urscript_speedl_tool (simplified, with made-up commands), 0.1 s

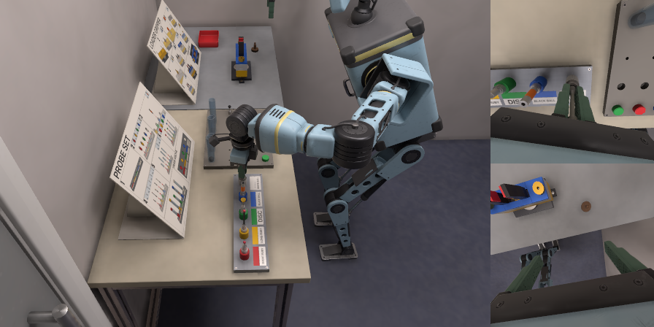R 109 717 1680, 0 100 0, -2 0 100, 110. L -9 882 849, 0 100 0, 24 0 97, 11. Base. Camera 935, 0 70 71, 100 0 0

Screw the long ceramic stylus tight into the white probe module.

right: speedl(in_tool([0.000, 0.000, 0.000, 0.00, 0.00, 0.00]), a=5)
right: rq_move(0)
left: speedl(in_tool([0.000, 0.000, 0.000, 0.01, -0.04, 0.03]), a=5)
left: rq_move(255)
set_base([0.000, 0.000, 0.00])
